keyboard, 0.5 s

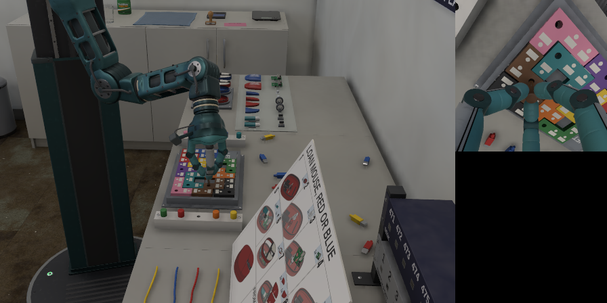R -45 615 1045, 1 100 2, -16 -2 99, 9, tips 0 -12 152, 11 6 152, -12 7 152. Base. Camera 687, 0 47 88, 100 0 0

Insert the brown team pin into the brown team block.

> f12 x9
